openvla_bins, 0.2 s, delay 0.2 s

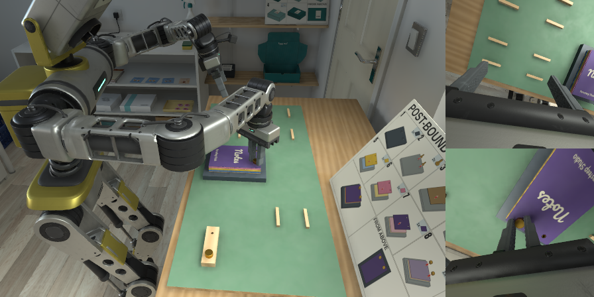R 95 30 907, 1 82 58, -69 -41 59, 17. L 3 -214 1087, 36 75 56, 3 58 -81, 110. Base. Camera 615, -2 -81 -58

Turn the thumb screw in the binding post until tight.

128 129 128 129 200 180 25 128 128 128 128 128 128 255 128 128 128
